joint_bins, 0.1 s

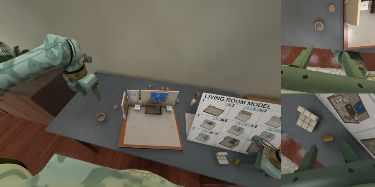R joints 89 89 -129 107 94 -48 -24, 291 -466 70, 8 13 -99, 83 -56 -1, 53. L joints 65 65 -53 129 134 -131 97, 359 290 303, 3 0 -100, -16 -99 0, 68. Torso joints 414. Base. Head 12 49. Camera 119 15 649, 65 13 -75, 20 -98 0

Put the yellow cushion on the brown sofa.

127 127 128 126 128 130 127 123 129 135 130 128 133 128 121 165 128 128 128 128 128 128
